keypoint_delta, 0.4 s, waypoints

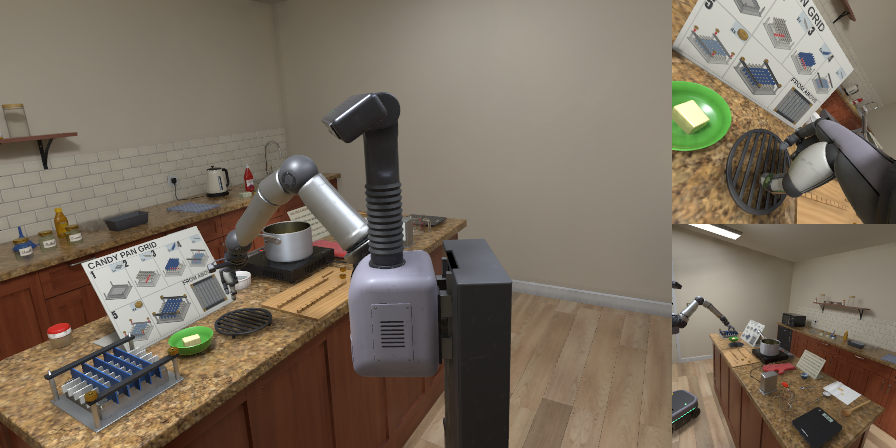R -349 515 1248, 0 100 0, -55 0 84, 24, tips 12 14 105, 13 65 106, 5 36 62, -8 34 55. Base. Camera 657, -2 26 97, 100 8 0

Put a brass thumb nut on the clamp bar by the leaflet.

R504501506501500495496500502t500500500i501500500m500500500r500500500 B478441405
